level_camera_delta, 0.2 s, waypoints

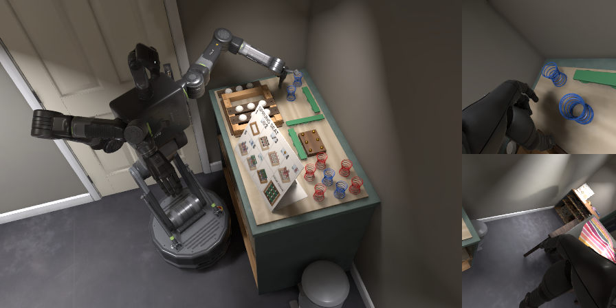R -307 1144 783, 0 100 0, 66 0 -75, 96, tips 15 -12 123, 21 106 124, 4 106 125, -13 107 122, -28 104 102. L 172 1486 1647, -6 100 3, -38 1 -92, 47, tips 15 -3 124, 15 -86 122, 6 -43 74, -10 -40 66, -22 -39 59. Base. Camera 1607, -6 79 61, 100 8 0

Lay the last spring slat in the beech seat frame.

R500500500 L448518527504515508488t500491487i501510486m500500500r500500500l500500500 B500500500
